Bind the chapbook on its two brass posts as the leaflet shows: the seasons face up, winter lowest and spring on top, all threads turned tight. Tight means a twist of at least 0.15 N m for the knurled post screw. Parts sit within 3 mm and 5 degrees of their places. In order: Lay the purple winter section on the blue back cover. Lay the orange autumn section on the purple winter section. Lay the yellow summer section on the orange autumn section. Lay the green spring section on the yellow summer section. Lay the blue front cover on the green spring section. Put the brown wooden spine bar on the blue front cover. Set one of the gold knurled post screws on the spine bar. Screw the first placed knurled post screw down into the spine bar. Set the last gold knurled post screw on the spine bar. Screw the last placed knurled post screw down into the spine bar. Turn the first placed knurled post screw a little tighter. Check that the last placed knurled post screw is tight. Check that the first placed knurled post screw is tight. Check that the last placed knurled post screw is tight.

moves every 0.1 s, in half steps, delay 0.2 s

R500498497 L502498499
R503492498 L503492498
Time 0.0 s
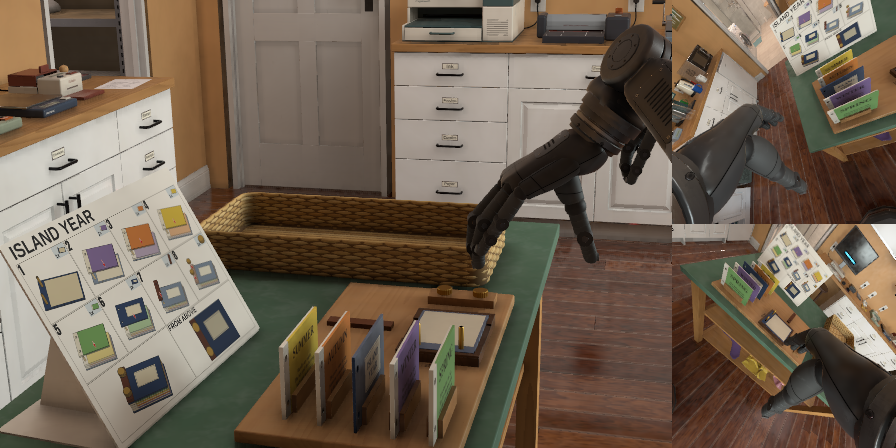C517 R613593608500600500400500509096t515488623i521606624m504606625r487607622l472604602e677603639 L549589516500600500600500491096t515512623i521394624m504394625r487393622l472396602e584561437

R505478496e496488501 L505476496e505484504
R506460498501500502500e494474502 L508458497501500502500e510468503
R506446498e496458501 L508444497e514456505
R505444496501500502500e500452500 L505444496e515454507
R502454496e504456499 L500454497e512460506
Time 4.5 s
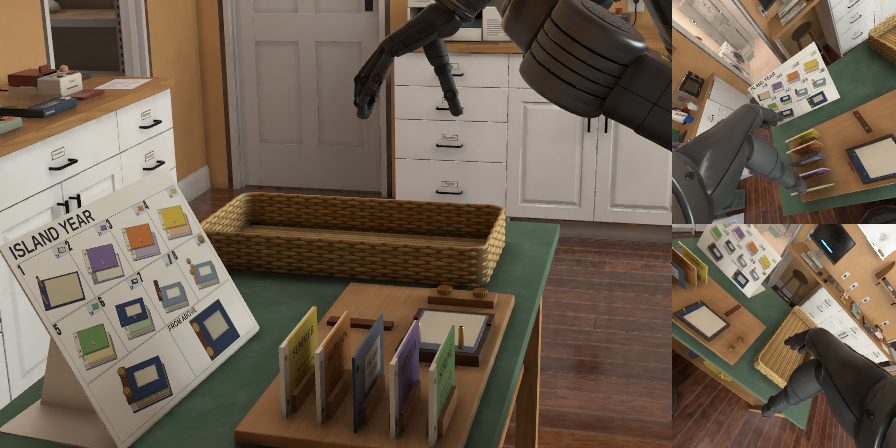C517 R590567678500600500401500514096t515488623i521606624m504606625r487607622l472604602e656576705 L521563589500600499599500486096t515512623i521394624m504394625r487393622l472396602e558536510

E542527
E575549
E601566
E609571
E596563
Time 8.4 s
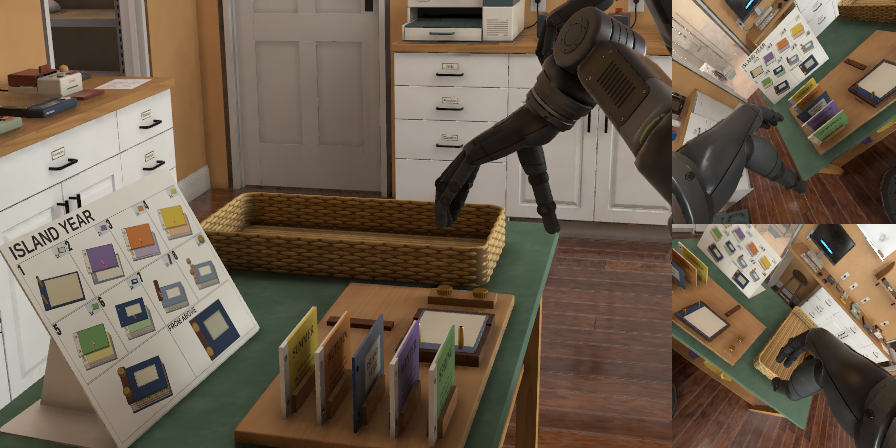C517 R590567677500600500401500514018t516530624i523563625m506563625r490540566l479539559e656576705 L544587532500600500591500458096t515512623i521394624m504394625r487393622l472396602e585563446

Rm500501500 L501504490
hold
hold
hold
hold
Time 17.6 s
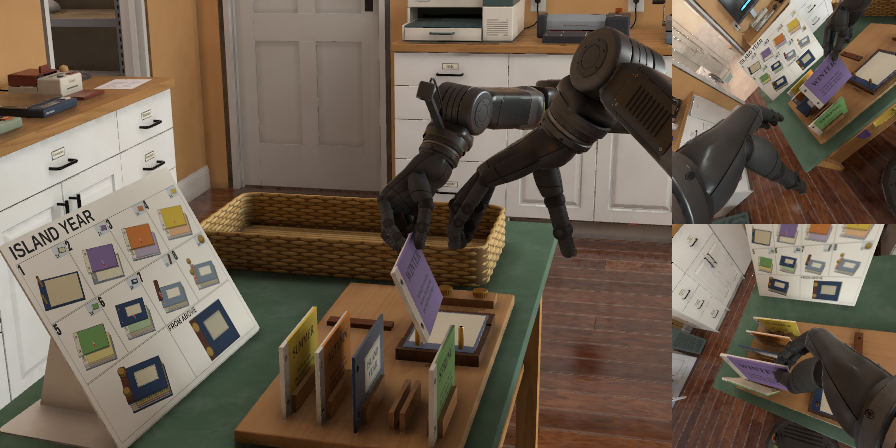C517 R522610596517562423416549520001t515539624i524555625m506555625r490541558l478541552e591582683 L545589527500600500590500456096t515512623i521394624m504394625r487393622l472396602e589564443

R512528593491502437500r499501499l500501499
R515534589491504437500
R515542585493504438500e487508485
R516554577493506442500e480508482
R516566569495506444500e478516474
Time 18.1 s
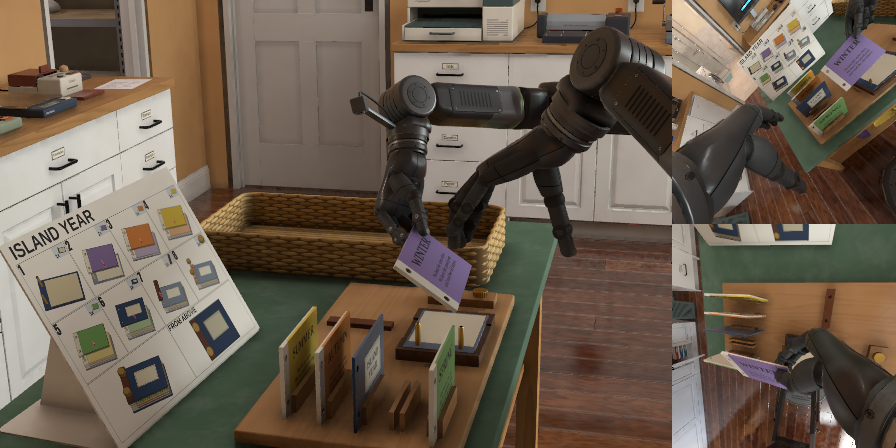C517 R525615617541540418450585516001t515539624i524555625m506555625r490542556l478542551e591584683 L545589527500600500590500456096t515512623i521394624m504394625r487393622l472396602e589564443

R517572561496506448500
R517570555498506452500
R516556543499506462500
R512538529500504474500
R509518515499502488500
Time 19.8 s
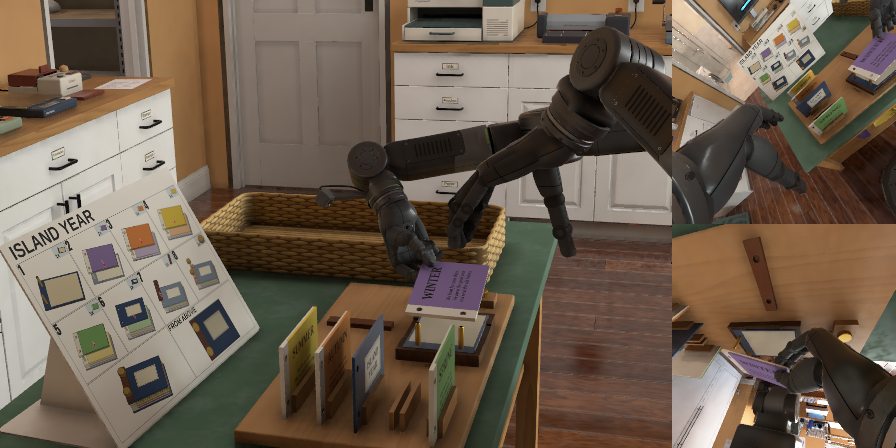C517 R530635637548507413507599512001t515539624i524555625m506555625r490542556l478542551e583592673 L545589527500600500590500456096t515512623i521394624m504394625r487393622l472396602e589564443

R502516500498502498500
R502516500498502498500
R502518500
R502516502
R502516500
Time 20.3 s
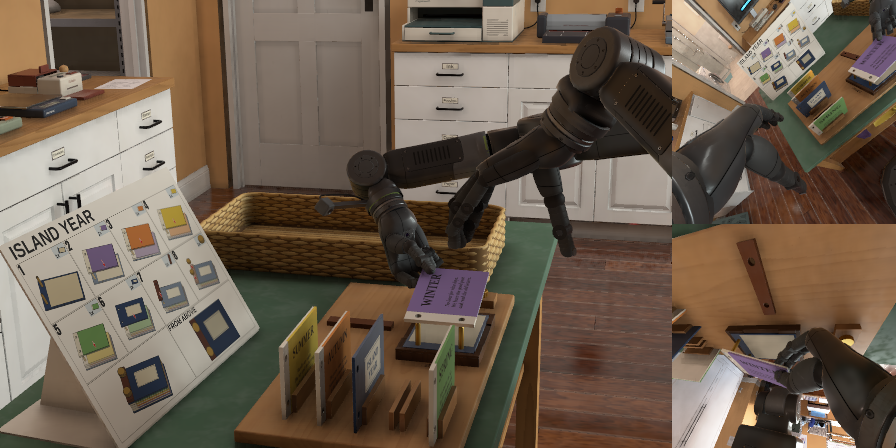C517 R530639638547505412508599510001t515539624i524555625m506555625r490542556l478542551e583594671 L545589527500600500590500456096t515512623i521394624m504394625r487393622l472396602e589564443

R504514500
R504512500
R502510500
hold
hold
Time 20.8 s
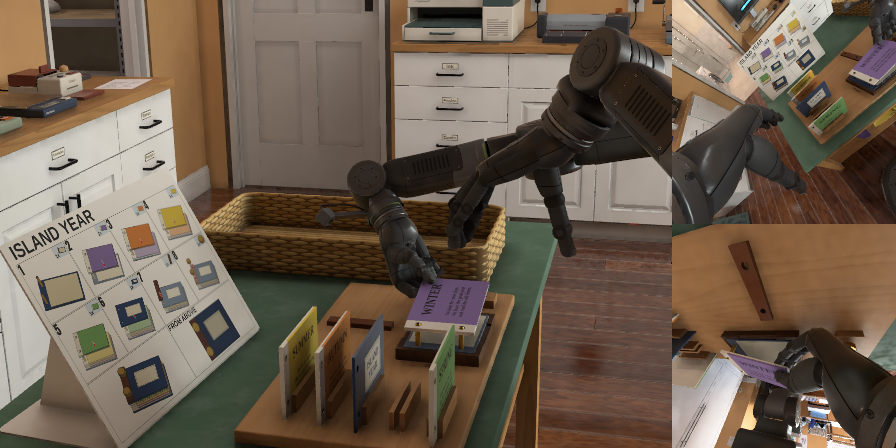C517 R530643638547505412508599510001t515539624i524555625m506555625r490542556l478542551e582596670 L545589527500600500590500456096t515512623i521394624m504394625r487393622l472396602e589564443

R502498500
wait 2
R502498500504500504500t501510496i499495498m500496498
R502498500508500505500t500499500i500499500m500499500
R502498498517500511500i500501500m500501500
R504500498525500514500t500499500i500502500m500502500
R504502498529500516500t500499500i500503500m500503500
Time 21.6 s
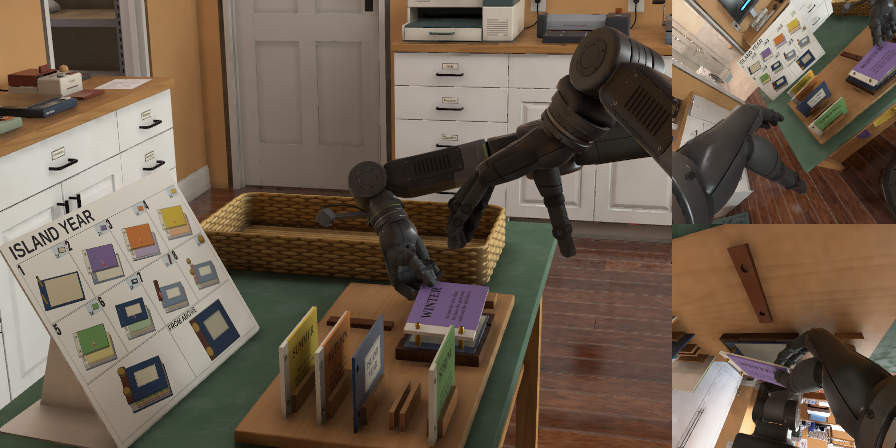C517 R530644638547508412507599513003t515538624i524555625m506555625r490542556l478542551e583596671 L545589527500600500590500456096t515512623i521394624m504394625r487393622l472396602e589564443

R502502498530500518500t500498500i500503500m500503500e521472532
R500500500528500518500t500492500i500508500m500508500r500500503l501498502
R500500502525500516500r500499504l500499502
R498500506523500512500m500505500r501497504l500499504
R495500512519500510500r500499505l500499503
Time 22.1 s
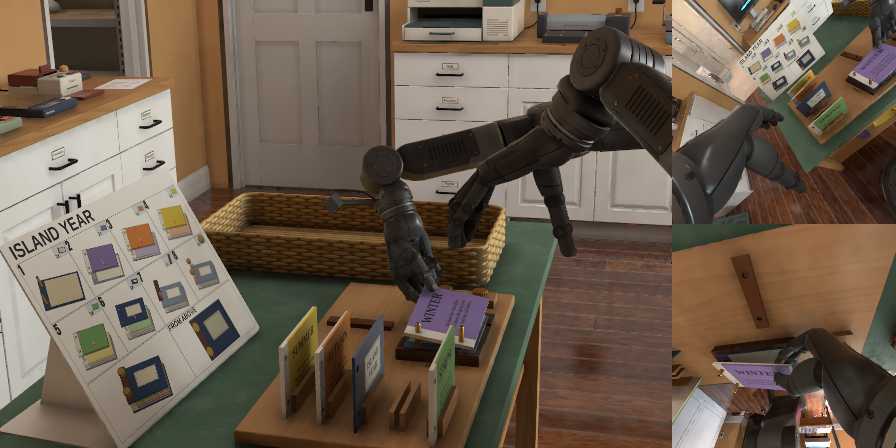C517 R530645637544537418493592538015t515532624i524562625m506563625r490542558l478541552e589590680 L545589527500600500590500456096t515512623i521394624m504394625r487393622l472396602e589564443

R493500515515500509500r500500504l501498504
R493502517513500507500r500501503l501498503
R494494519510500505500r500500502l501499504
R491482517508500503500r500500502l500500502
R493460511504500506500
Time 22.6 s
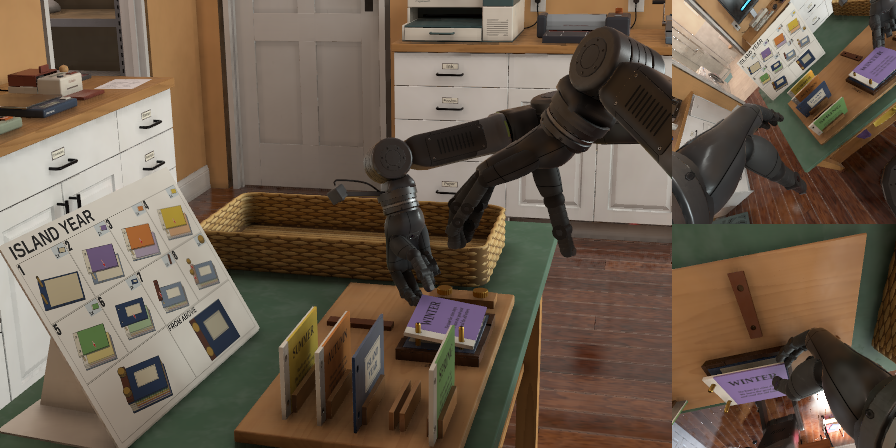C517 R529647640541551424486585550022t515529624i524565625m506566626r490541564l478539557e589587681 L545589527500600500590500456096t515512623i521394624m504394625r487393622l472396602e589564443

R492444499501498508500r500500501l500500501
R486440477500494520500
R478448452501488534500e509474511
R470458432500484548500
R465464421499482556500
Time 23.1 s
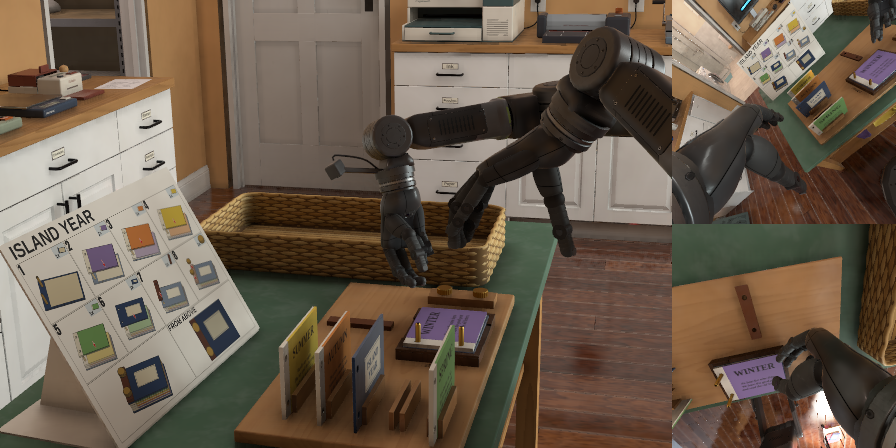C517 R526638641538557427479582553022t515529624i524565625m506566625r490540566l478539560e590583682 L545589527500600500590500456096t515512623i521394624m504394625r487393622l472396602e589564443

R463468419499482560500
R463470417499482560500
R461474419499482560500
R463482419499482560500e493508493
R463492419499482560500
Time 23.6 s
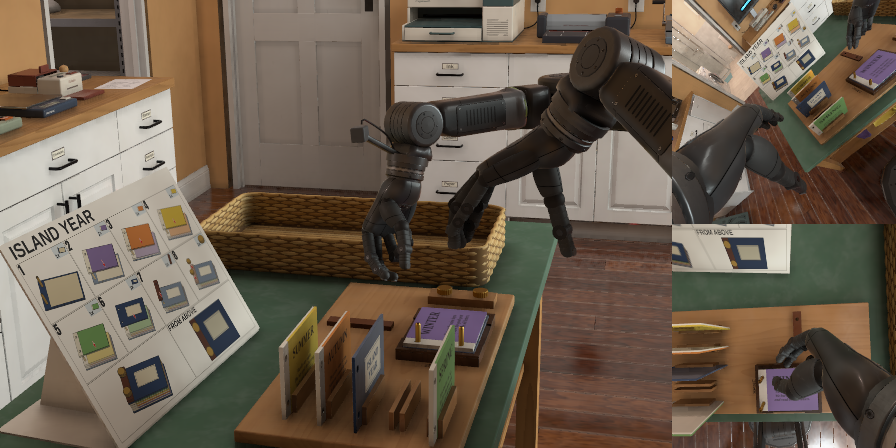C517 R514629621516572432433558546022t515529624i524565625m506566625r490540566l478539560e591581684 L545589527500600500590500456096t515512623i521394624m504394625r487393622l472396602e589564443

R463502419499482558500
R466508423499482556500
R468510426500484554500
R475508444499488542500
R485506463498492528500
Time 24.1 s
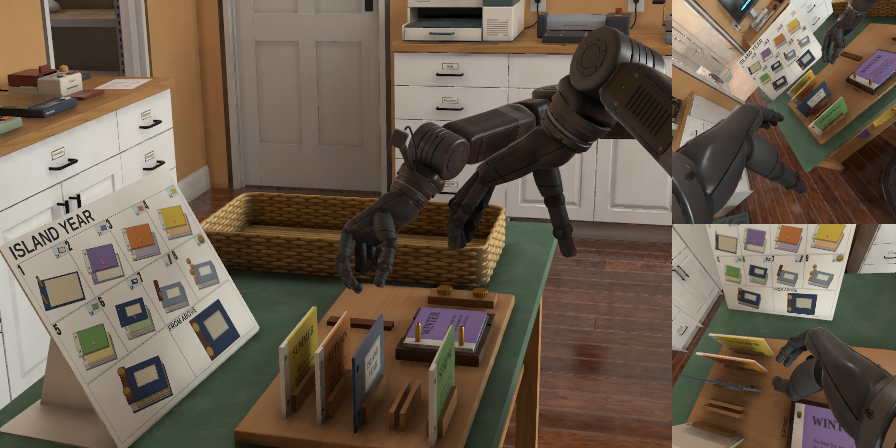C517 R504628603492574433408521534022t515529624i524565625m506566625r490540566l478539560e589586681 L545589527500600500590500456096t515512623i521394624m504394625r487393622l472396602e589564443

R493502485499496516500
hold
hold
R502500502
hold
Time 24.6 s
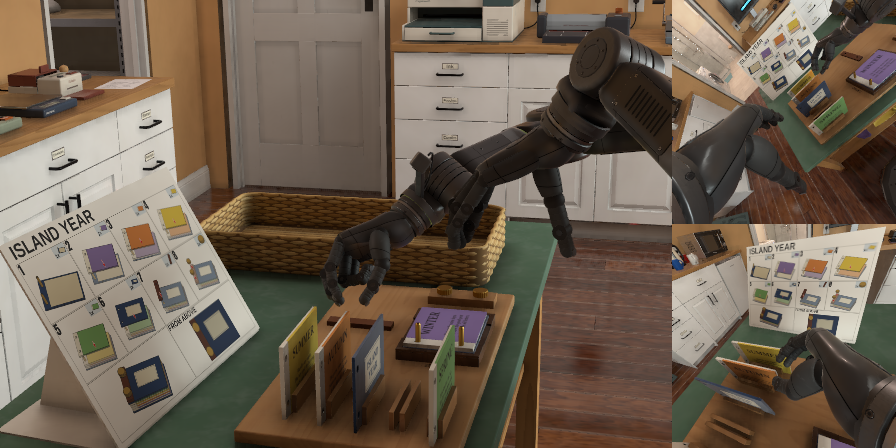C517 R500629594481571432404500527022t515529624i524565625m506566625r490540566l478539560e587593678 L545589527500600500590500456096t515512623i521394624m504394625r487393622l472396602e589564443

hold
R500504496t500502500i500498500m500498500
R499510488t501505499i499498500m500497499l500500499
R496520478t500501500i500499500m500498500l501500500e489510483
R494524474498500500500t500505499i500498499m500498499l501500499e486514479
R494524476t500500501i500498500m500499500l501500500e486516479
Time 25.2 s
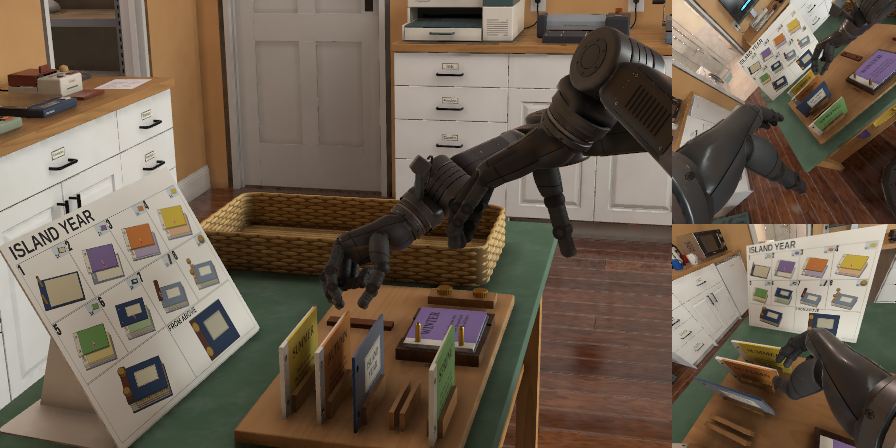C517 R500631593481571432404500527019t515530624i524564625m506564625r490540566l478539560e587594677 L545589527500600500590500456096t515512623i521394624m504394625r487393622l472396602e589564443

R495520482t500503500i500496500m500496500
R497512488t500503501
R498504496t500505500i500496500m500496500
Rt500504500i500496500m500495500
Rt500505499i500496500
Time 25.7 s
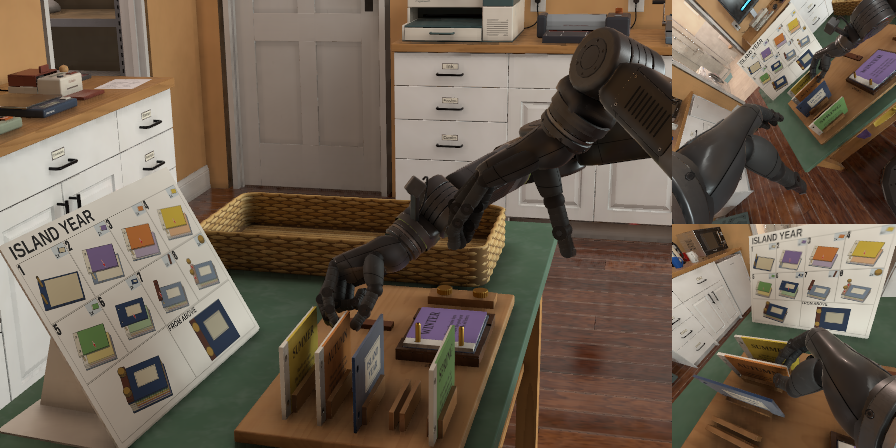C517 R498637588481571432404500527011t515534624i524560625m506560625r490540566l479539559e584597672 L545589526500600500590500456096t515512623i521394624m504394625r487393622l472396602e589564443

Rt500505500i500496500m500495500
R500498502t500499500i500495500m500499500
Rt501506498i499497499m500497499
Rt501515494i498495497m499494496r500500497l500501498
R502494500t502522491i498493496m499492495l500500497
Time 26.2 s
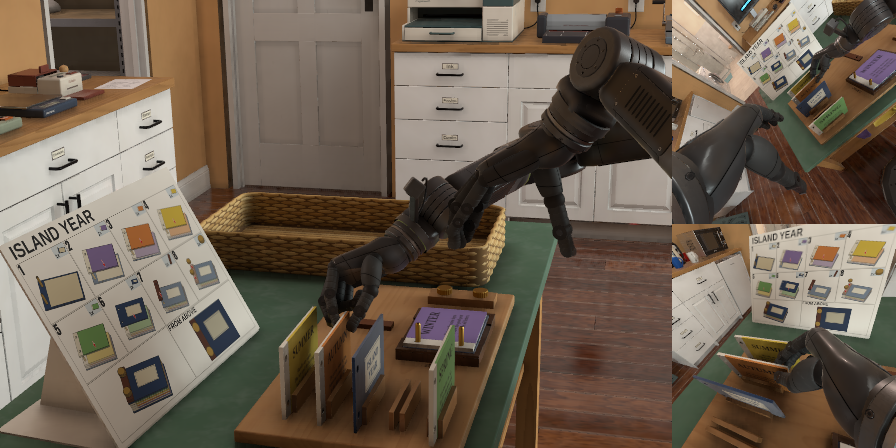C517 R497637588481571432404500527004t515536625i524555626m506555626r490540566l479539559e584597672 L545589527500600500590500456096t515512623i521394624m504394625r487393622l472396602e589564443

R502486502t502520492r500500497
R502464502i498491497m500491496r500500497l501500497
R500444506500500496500r500500497
R499418518497498484500l501501498
R499402532492494473500r500500497l500500498
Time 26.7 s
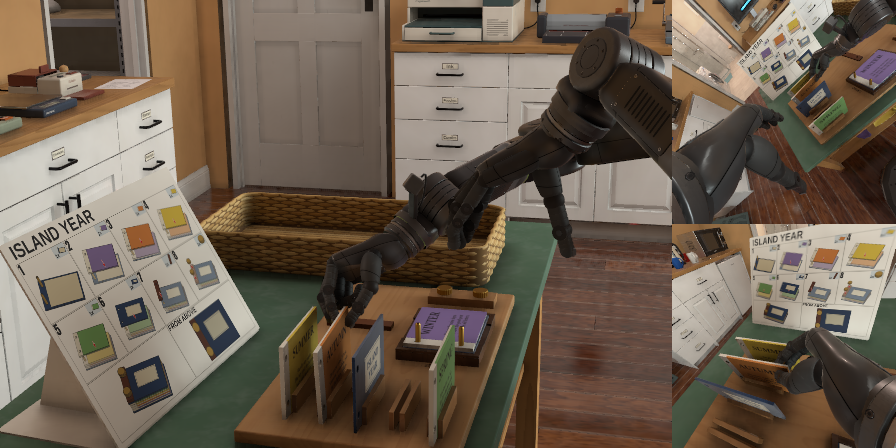C517 R497634588481571432404500528001t515539624i524555625m506555624r490540562l479539556e584596672 L545589527500600500590500456096t515512623i521394624m504394625r487393622l472396602e589564443

R500400550489492461500e499438512
R507412562486492449500m499492496r500501497l500501498e500458506
R524446566485494443500e502474506
R540478567487498439500
R550506570489502437500r499501499l500501499
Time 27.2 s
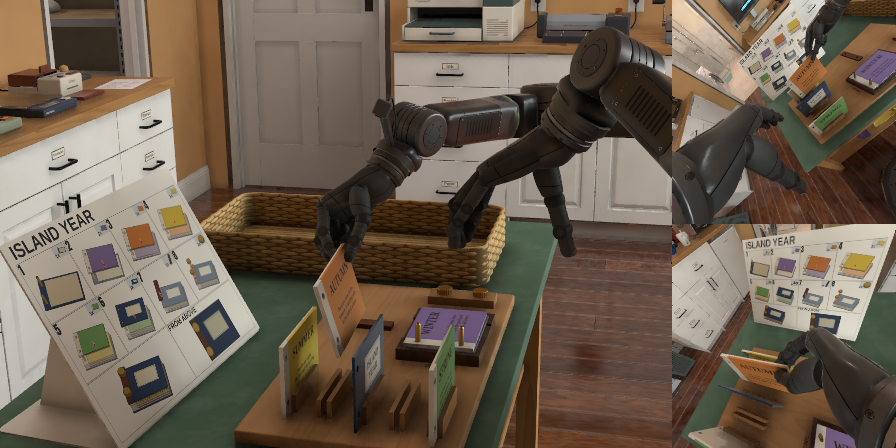C517 R498613596501568427406527523001t515539624i523555625m507555625r490540558l479540553e583582675 L545589527500600500590500456096t515512623i521394624m504394625r487393622l472396602e589564443

R552516574489504437500
R555526578491504435500
R556530574491502435500r500501499
R556538572493504436500
R554546568493504438500e500510498
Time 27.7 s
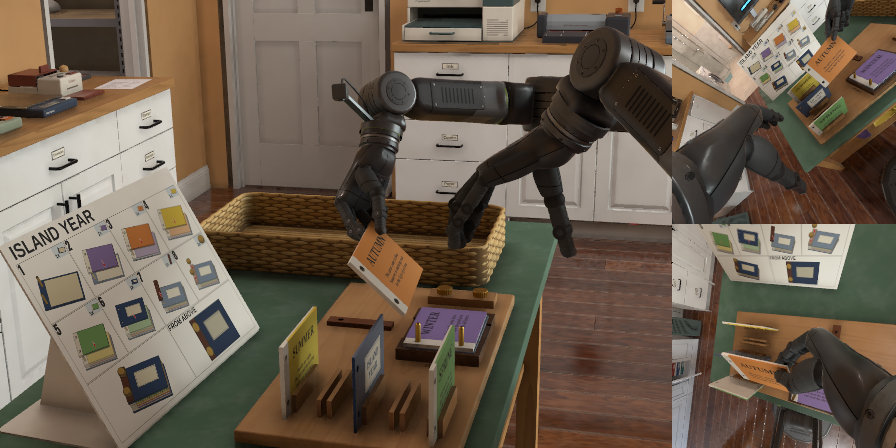C517 R512613615535547419438577518001t515539624i523555625m507554624r490542557l478541551e585581677 L545589527500600500590500456096t515512623i521394624m504394625r487393622l472396602e589564443

R549558562495506442500e496514494
R543566557496506446500e493524487
R542574553498508450500
R540570547498506454500
R531554536499504464500
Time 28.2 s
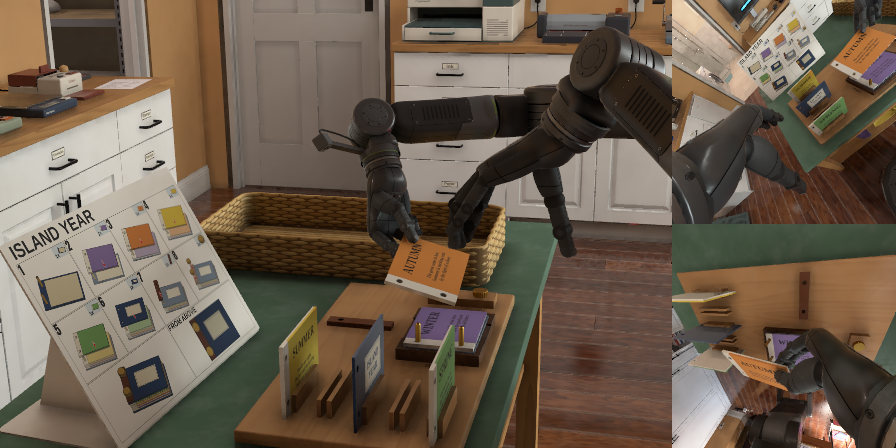C517 R523623629548523415479597514001t515539624i523555625m507554624r490542556l478541551e585585677 L545589527500600500590500456096t515512623i521394624m504394625r487393622l472396602e589564443

R522536522498504476500
R513516511499502488500
hold
hold
hold
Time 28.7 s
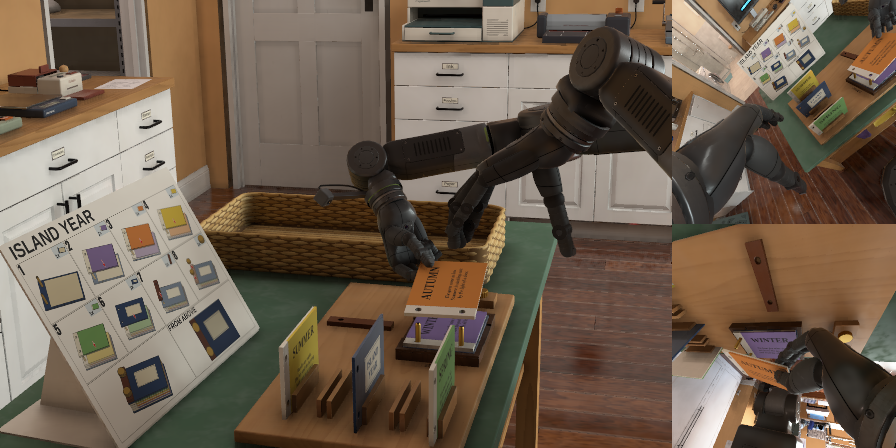C517 R530635637548508412507599512001t515539624i523555625m507554624r490542556l478541551e583592673 L545589527500600500590500456096t515512623i521394624m504394625r487393622l472396602e589564443

R502504500500502502500
R504510500498502504500t501519493m499493497l500501500
R506514501499504506500
R504516502
R502516502
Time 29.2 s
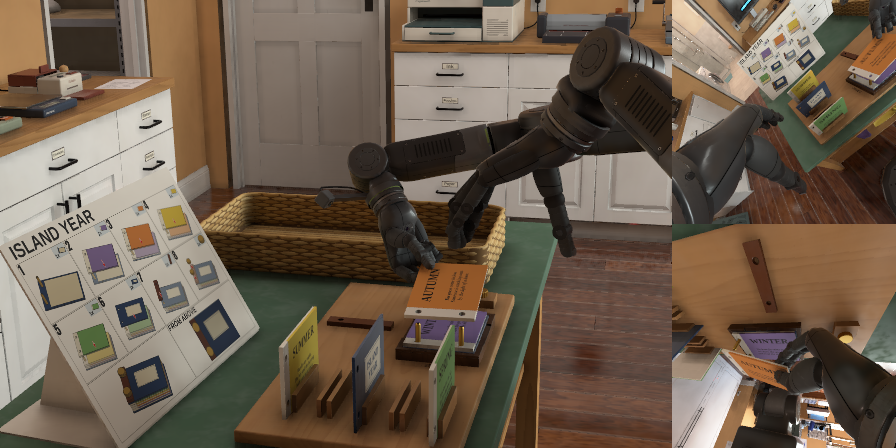C517 R530636637547508412506599512001t515539624i523555625m507554624r490542556l478542551e584592674 L545589527500600500590500456096t515512623i521394624m504394625r487393622l472396602e589564443

R502516500500500502500
R502516500
R502516500
R502514500
R502510500
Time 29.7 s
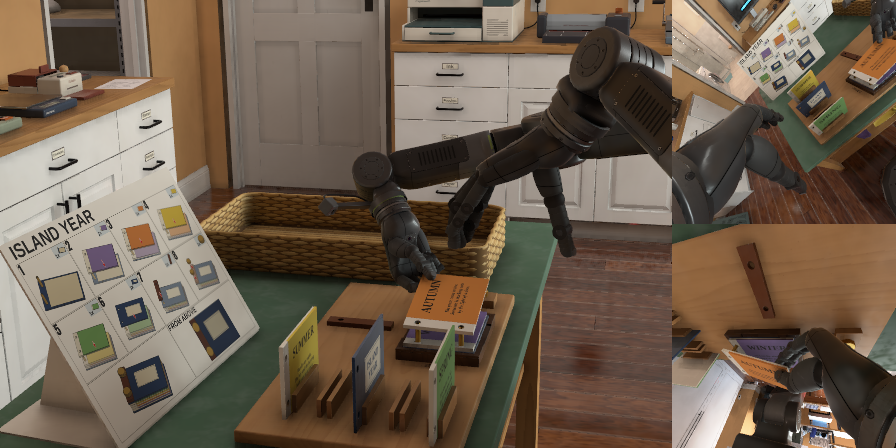C517 R530641637546509412503599512001t515539624i523555625m507555625r490543556l478542551e585594674 L545589527500600500590500456096t515512623i521394624m504394625r487393622l472396602e589564443

hold
R502500498
hold
hold
R502498498504500502500t501509496i500495498m499496498
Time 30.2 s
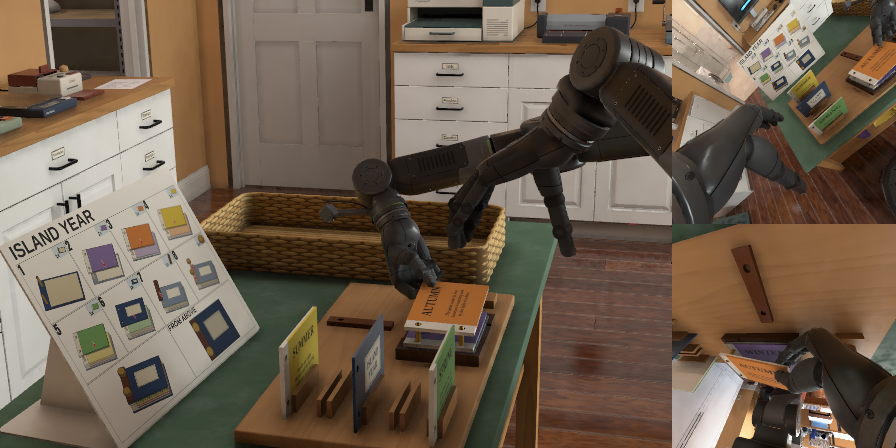C517 R530643638546509412503599512001t515539624i523555625m507555625r490543556l478542551e584595673 L545589527500600500590500456096t515512623i521394624m504394625r487393622l472396602e589564443

R502498498508500505500t501500500i500501500m500499500
R502496498515500509500t500499500m500501500
R502496498521500512500t500499500i499502500m500502500
R502496498525500514500t500499500i500503500m500502500
R502496498527500516500t500498500i500503500m500502500e516470527
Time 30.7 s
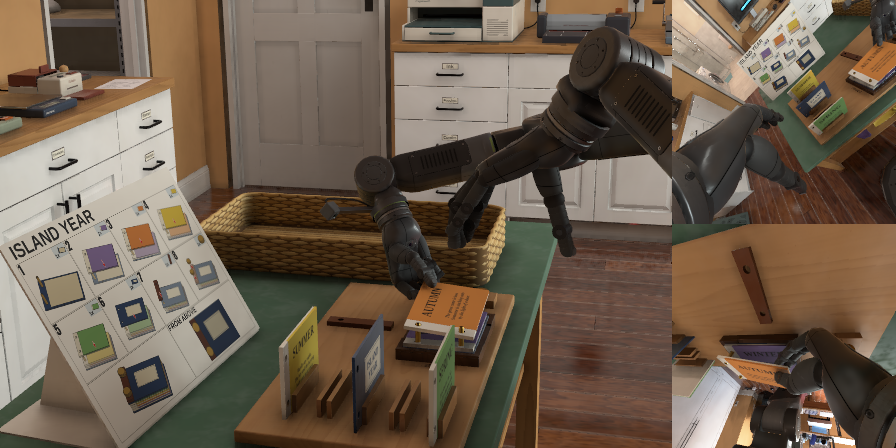C517 R530644638546515412500599517004t514537624i523556625m506556625r490543556l478542551e586594676 L545589527500600500590500456096t515512623i521394624m504394625r487393622l472396602e589564443

R502496500527502514500t501492500i500508500m500508500r500500503l501498502
R500496502525502514500i500507500m500509499r500499504l500499503
R499498508521500512500i501505500r500498507l501498505
R497500512517500511500m500502500l500499503
R493500515515500507500t500499500r500500503
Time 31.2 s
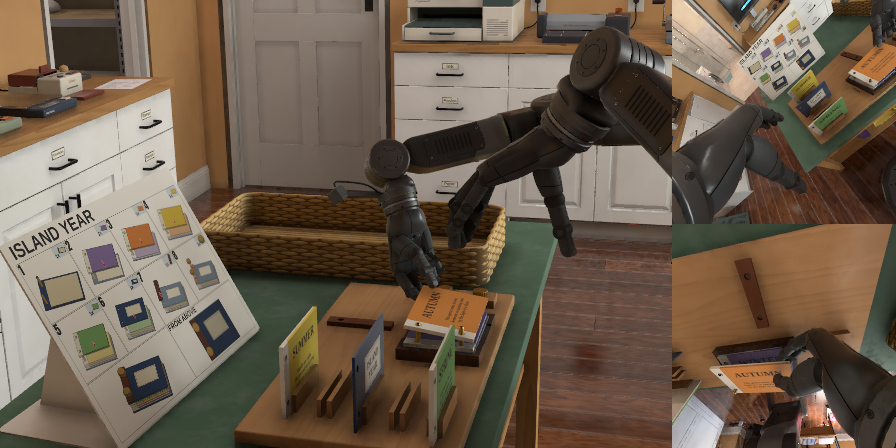C517 R530644638542542419488591541020t515530624i523564625m506566625r490542559l478541553e590587682 L545589527500600500590500456096t515512623i521394624m504394625r487393622l472396602e589564443

R493500517515500507500m500498500r500500502l500500502
R493496517510500505500r500500502
R493486517506500503500m500499500r500500502
R491466513504500504500r500500502l500500502
R490448503503498508500
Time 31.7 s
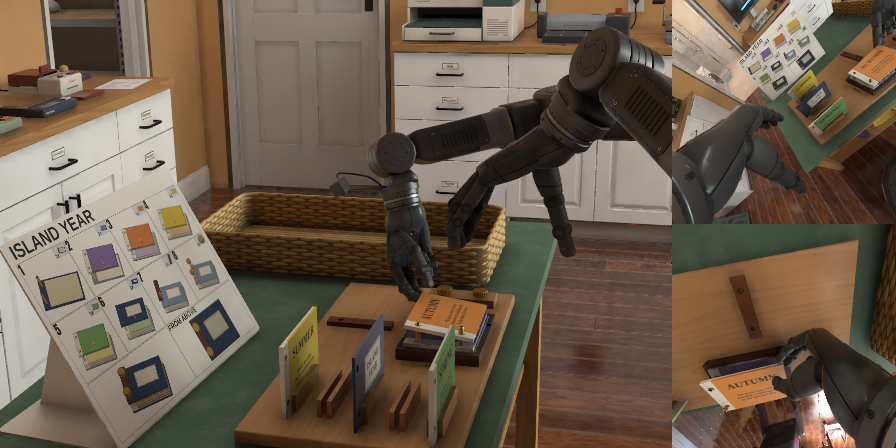C517 R528645641539553425483585550022t515529624i524565625m506566625r490541564l478540557e591585683 L545589527500600500590500456096t515512623i521394624m504394625r487393622l472396602e589564443

R483442483501494518500
R471446462500490530500l501499501
R455458442500486544500e500482500
R446466430500484554500e498488498
R444472424501482560500e498494498
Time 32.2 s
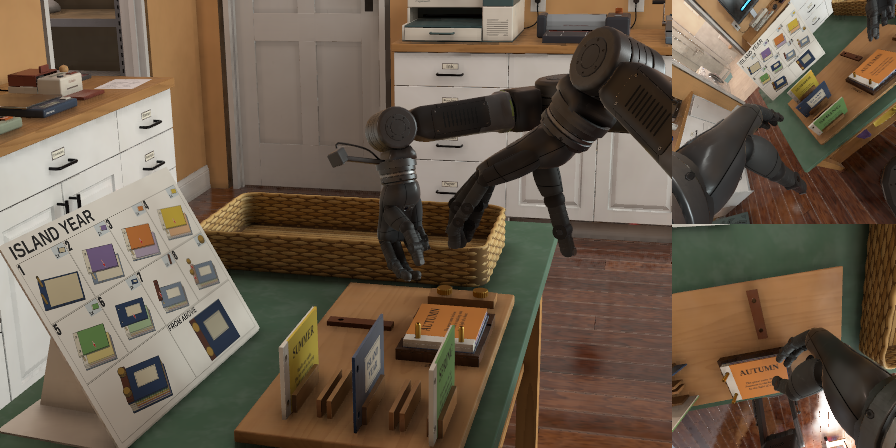C517 R524635640535559427471581552022t515529624i524565625m506566625r490541566l478540559e591581683 L545589527500600500590500456096t515512623i521394624m504394625r487393622l472396602e589564443

R443474422499482562500
R444478424499482560500
R441482423499482560500
R442494425501482560500
R442502425501482560500
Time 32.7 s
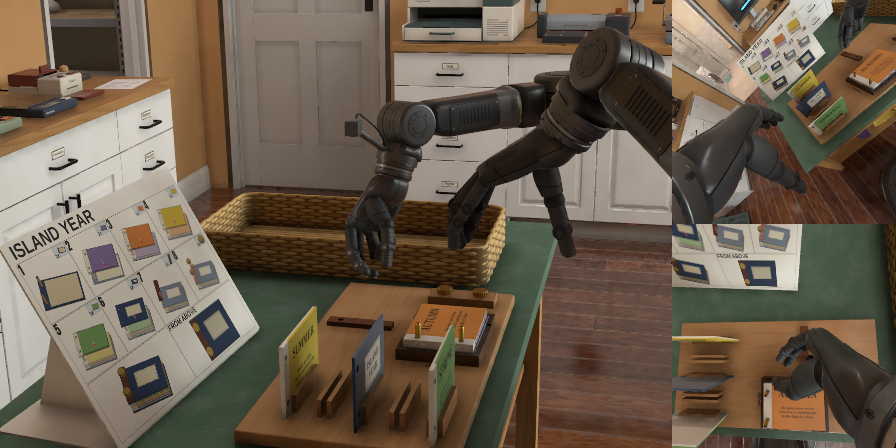C517 R508628622513572432429555544022t515529624i524565625m506566625r490541566l479539560e589580682 L545589527500600500590500456096t515512623i521394624m504394625r487393622l472396602e589564443

R446508428499482558500e482530475
R450508432499484556500
R464508449499488542500
R477506464498492528500
R489502485499496516500
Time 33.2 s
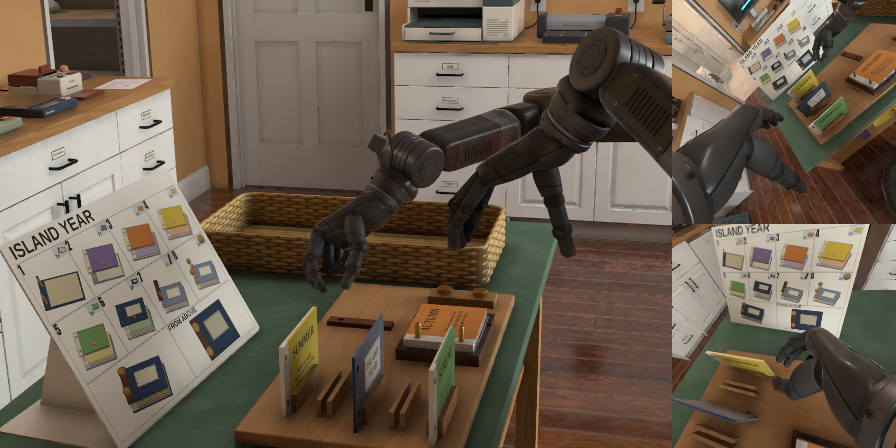C517 R491629602485572433405509530022t515529624i524565625m506566625r490541566l479539560e584588675 L545589527500600500590500456096t515512623i521394624m504394625r487393622l472396602e589564443

hold
R500498502
hold
hold
hold
R500504496t500502500i500498500m500498500
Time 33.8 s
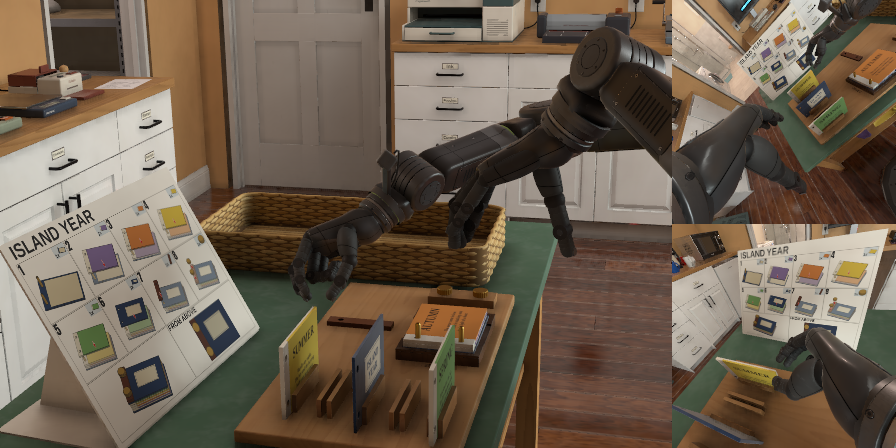C517 R488630599480571432404500527022t515529624i524565625m506566625r490541566l479539560e583590674 L545589527500600500590500456096t515512623i521394624m504394625r487393622l472396602e589564443

R499512488t500505499r500500499
R496522478500502500500t500501500i500499500r500499500
R494526474t500504499i500499499m500498499r500500499
R494524474t501509498i499496499m500496499r500500497l500500498
R494518480t500503500i500497500m500496500r500501500l500501500
R497510490t500501501i500498501m500497501r500500501
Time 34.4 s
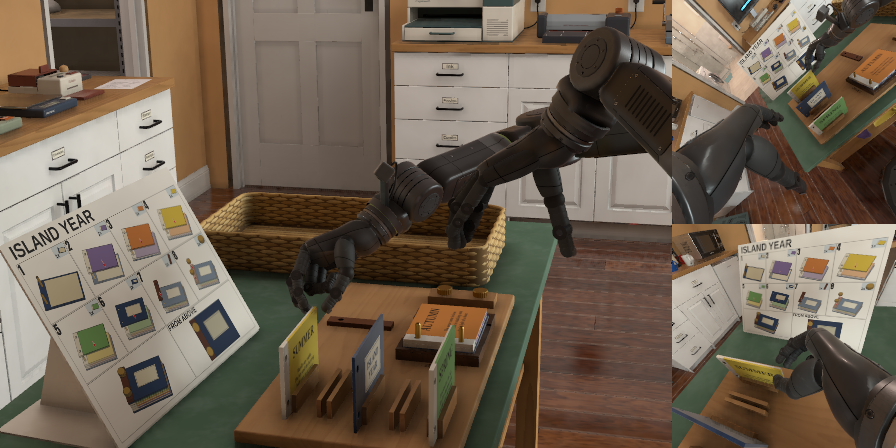C517 R487634595480571432404500528017t515532624i524563625m506564625r490540566l479539560e582593671 L545589527500600500590500456096t515512623i521394624m504394625r487393622l472396602e589564443

R500504496t499499502i500498501m500497501l500500501
R500498500t500502501i500496501m500496501
Rt500504500i500495500m500495500
R500498502t500506500i500494500m500494500
R500498502t500502500i500493500m500498500
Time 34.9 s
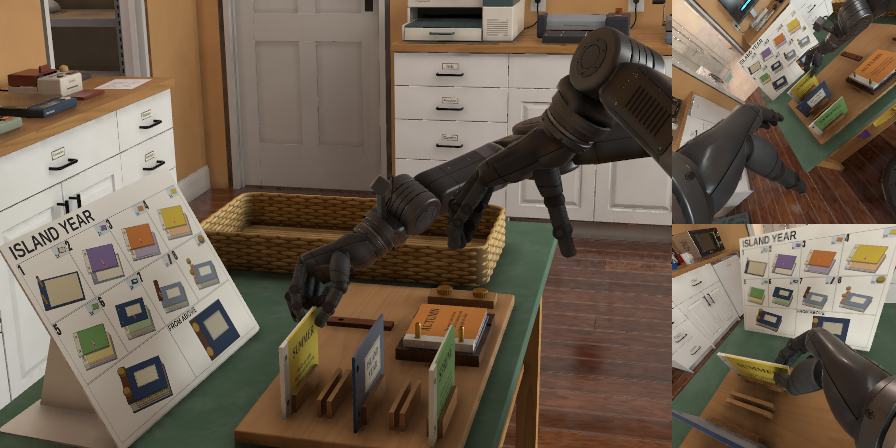C517 R486637592480571432404500528008t515536625i524559626m506558626r490540566l479539560e580595668 L545589527500600500590500456096t515512623i521394624m504394625r487393622l472396602e589564443

Rt500506498i499497499m500497498
Rt501514494i498495497m499494496r500500497l500500498
R502494500t502521491i497491495m499491495l501500497
R502486502t502521491r500500497
R502464504500500498500t502521492i498489495m499490495r500500497l501501497e497474506
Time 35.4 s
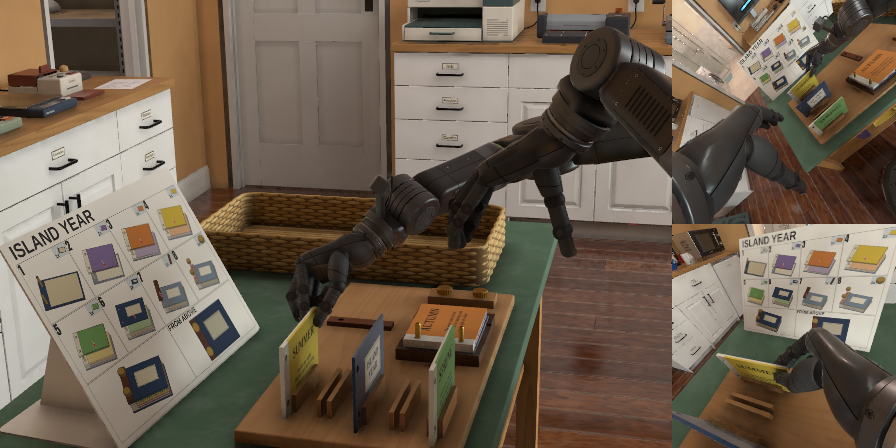C517 R486637592480571432404500528002t515537625i523554627m506555625r490540565l478539559e580595668 L545589527500600500590500456096t515512623i521394624m504394625r487393622l472396602e589564443

R501440508498498494500r500500497e495456508
R500414520495496484500r500500497l500500498
R499400534492494473500r500500497l500500498
R502400550489492459500
R515416557486492449500m500490496r500501497l500501498
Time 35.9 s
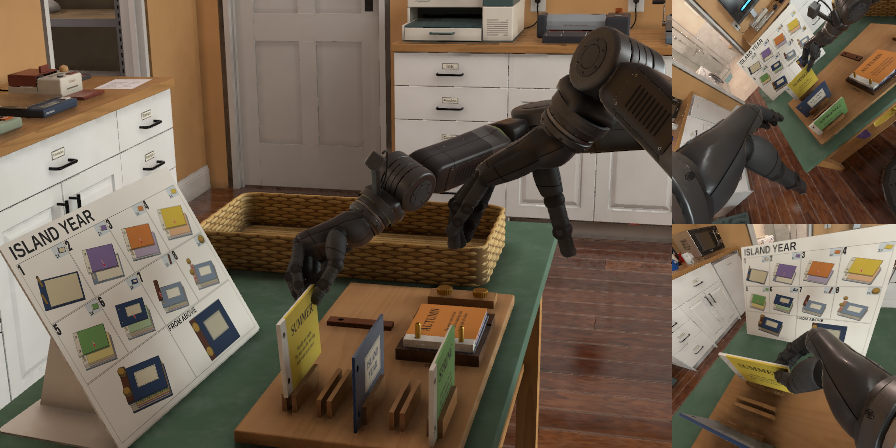C517 R485624595486570430404507527001t515539624i523555626m506554625r490540560l479540555e579584670 L545589527500600500590500456096t515512623i521394624m504394625r487393622l472396602e589564443

R537450559485494441500
R557484562487498437500
R570508564489502437500r499501499l500501499
R576520566491504437500
R580526566491504435500
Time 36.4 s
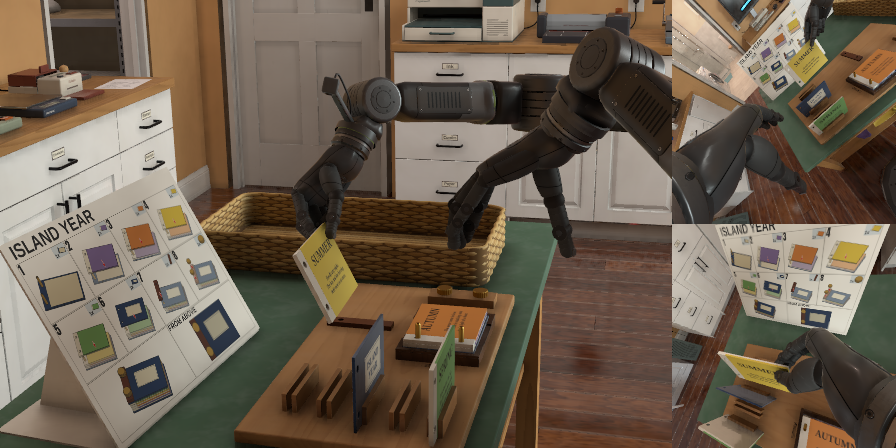C517 R493610607517562423415548520001t515539624i523555626m506554626r490541557l479541552e579578670 L545589527500600500590500456096t515512623i521394624m504394625r487393622l472396602e589564443

R580530566491504435500r500501499e509508513
R576538564493504436500e507512509
R571546560493504438500e502520504
R565558555495506442500
R558568551496506446500
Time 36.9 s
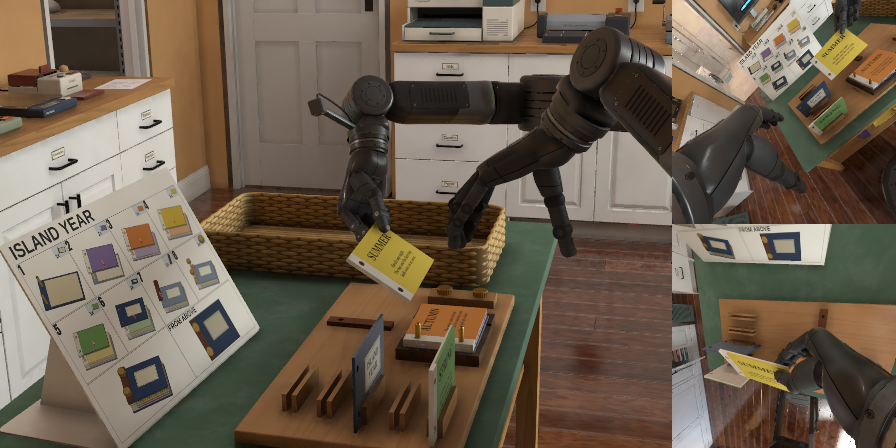C517 R512615622541538417453587517001t515539624i523555626m506554626r490542556l478542551e582579674 L545589527500600500590500456096t515512623i521394624m504394625r487393622l472396602e589564443

R552572546496506450500
R550570544496506454500
R539554533499506464500
R528536522500504476500
R515516511
